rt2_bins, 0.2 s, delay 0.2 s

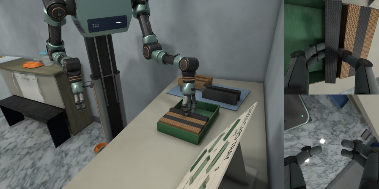R 261 -266 106, 30 -6 -95, 91 -27 30, 40, tips 0 -29 130, 12 28 131, -12 28 131. L 574 169 66, 23 -21 -95, 35 -89 28, 26, tips 0 22 145, 12 -22 146, -12 -21 146. Base. Camera 1130 -388 547, -79 44 -43, 52 85 -9

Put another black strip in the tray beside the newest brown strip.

0 128 128 128 128 128 128 175 128 128 128 128 128 128 128 128 128 129 125 132 128 128 128 185 128 131 128 128 125 128 128 126 128 128 128 128
